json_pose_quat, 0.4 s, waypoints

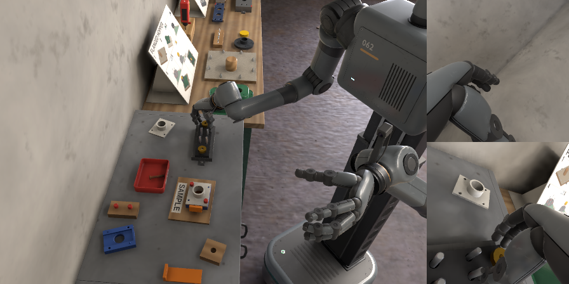R 395 -454 949, -1 -1 -100, 25 -97 0, 46, tips 20 11 124, 26 73 125, 6 73 125, -13 40 66. L 552 190 1358, 83 -55 -7, -55 -82 -13, 96, tips 17 13 122, 29 -106 123, 6 -107 125, -18 -107 121. Base. Camera 903 432 1890, -37 -59 -71, -85 52 1
{"right": {"position": [0.395, -0.454, 0.949], "rotation": [0.002, 0.992, 0.127, -0.005], "gripper": 0.046, "thumb": [0.020, 0.011, 0.124], "index": [0.026, 0.073, 0.125], "middle": [0.006, 0.073, 0.125], "ring": [-0.013, 0.040, 0.066]}, "left": {"position": [0.552, 0.190, 1.358], "rotation": [0.151, 0.684, -0.256, 0.666], "gripper": 0.096, "thumb": [0.017, 0.013, 0.122], "index": [0.029, -0.106, 0.123], "middle": [0.006, -0.107, 0.125], "ring": [-0.018, -0.107, 0.121]}, "base": [0.000, 0.000, 0.000]}

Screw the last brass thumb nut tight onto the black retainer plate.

{"right": {"position": [0.393, -0.456, 0.949], "rotation": [0.001, 0.992, 0.123, -0.002], "gripper": 0.036, "thumb": [0.017, 0.021, 0.124]}, "left": {"position": [0.553, 0.188, 1.357], "rotation": [0.152, 0.684, -0.256, 0.665]}, "base": [0.000, 0.000, -0.003]}
